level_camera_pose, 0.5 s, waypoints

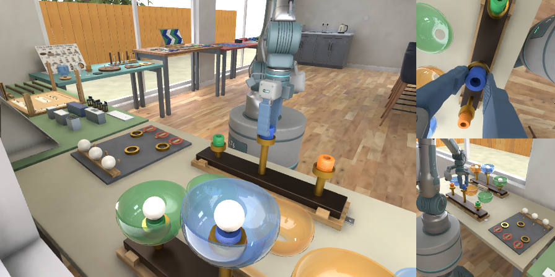R 186 292 667, -1 100 0, 61 0 79, 36. Base. Camera 484, 0 44 90, 100 -1 0
R547573417499600500561500579036 B500500500

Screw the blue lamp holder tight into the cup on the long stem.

R548573412500600500599500485027
